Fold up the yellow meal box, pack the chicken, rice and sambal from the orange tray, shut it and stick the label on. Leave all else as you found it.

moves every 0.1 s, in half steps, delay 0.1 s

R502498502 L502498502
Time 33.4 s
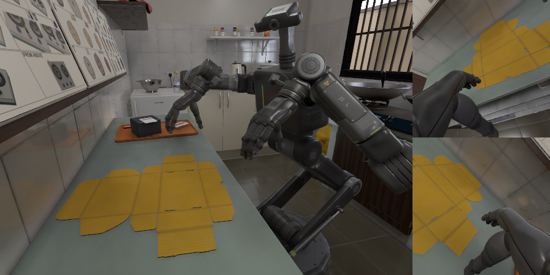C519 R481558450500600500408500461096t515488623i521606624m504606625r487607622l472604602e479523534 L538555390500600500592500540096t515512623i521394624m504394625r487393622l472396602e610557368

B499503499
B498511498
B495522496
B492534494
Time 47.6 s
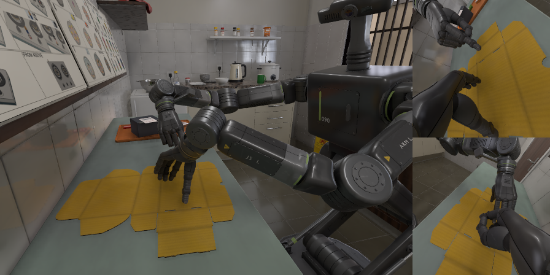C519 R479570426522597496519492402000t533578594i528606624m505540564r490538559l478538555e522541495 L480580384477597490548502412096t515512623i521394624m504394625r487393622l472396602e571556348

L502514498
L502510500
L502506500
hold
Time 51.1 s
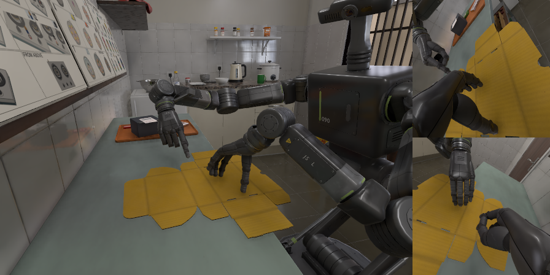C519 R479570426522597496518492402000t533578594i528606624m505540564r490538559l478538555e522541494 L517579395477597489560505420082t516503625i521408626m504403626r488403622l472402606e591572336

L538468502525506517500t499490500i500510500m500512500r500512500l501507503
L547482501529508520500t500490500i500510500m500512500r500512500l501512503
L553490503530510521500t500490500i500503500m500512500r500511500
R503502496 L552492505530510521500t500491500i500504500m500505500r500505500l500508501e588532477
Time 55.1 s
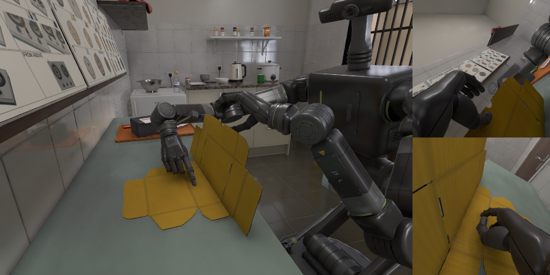C519 R484586412524597496522490403000t533578594i529611621m505540564r490538559l478538555e524548483 L514537401427554542529580447044t515482624i521423626m504424625r488423622l473421610e601588346

L502500502
hold
Lt499501501
hold
hold
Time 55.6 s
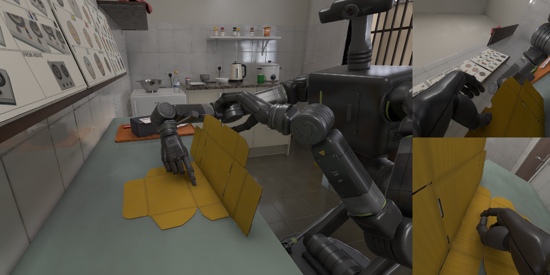C519 R484586411524597496522490403000t533578594i529610621m505540564r490538559l478538555e524548483 L514537401427554542529580447044t515483624i521423626m504424625r488423622l473421610e601588346

L500498500
L504500501
L527512510t500500499
L555528520
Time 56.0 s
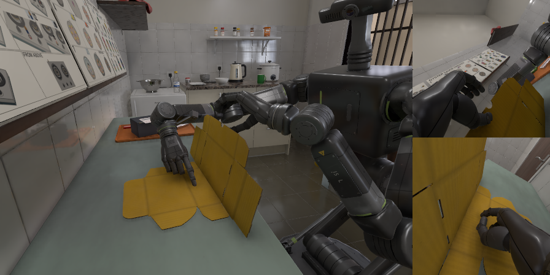C519 R484587412524597496522490403000t533578594i529610621m505540564r490538559l478538555e524548483 L515537401427554542529580447045t514483625i521423626m504424625r488423622l473421610e601588346

L574546526
R503502507 L580558527
R503484515 L576568526
R507464526 L569576522
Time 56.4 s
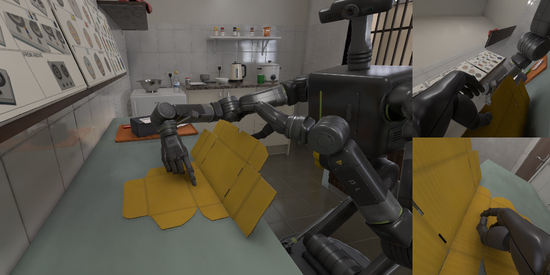C519 R484586412524597496522490403000t533578594i529610621m505540564r490538559l478538555e524548483 L528546406427554542529580447045t515483624i521423626m504424625r488423622l473421610e615596347

R516450532503498505500i499495501 L557588520e615526516
R530450533502496509500i501503499e496492560 L547594518
R545462528503496515500i502505498 L536600514
R556474524506494520500 L525600507
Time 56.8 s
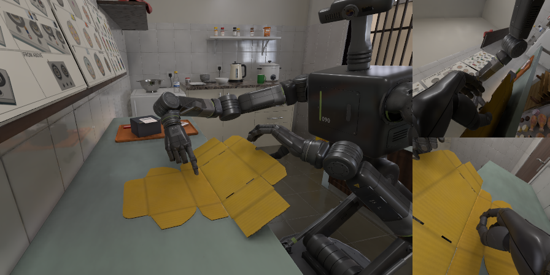C519 R487579417521598498523493403000t533578594i527604623m505540564r490538559l478538555e523547492 L540564410427554542529580447045t515483624i521423626m504424625r488423622l473421610e638601350

R558488518506494520500 L514592503
R550494514506494520500 L506574501
R537504510507494516500 L502542500
R527512506509494514500
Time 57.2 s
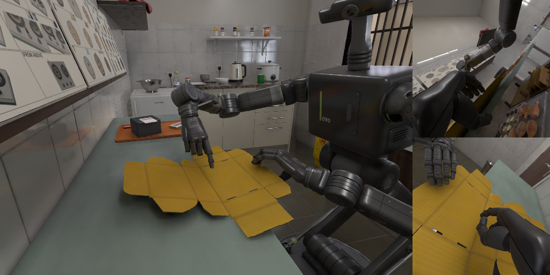C519 R497575421506600503527501404000t533578594i529609622m505540564r490538559l478538555e524548504 L543582411427554542529580447045t515483624i521423626m504424625r488423622l473421610e651598345

R522518504510494510500
R520518504511496508500 L502498500
R514518501509498506500
R510518500507500504500
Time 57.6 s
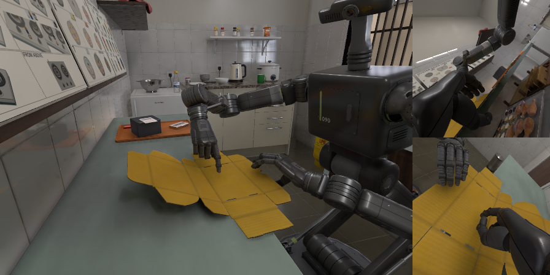C519 R501579423498599510531510405000t533578594i529609622m505540564r490538559l478538555e525549506 L543584411427554542529580447045t515483624i521423626m504424625r488423622l473421610e652597345

R504518499
R500516500502500500500
R498508500
hold
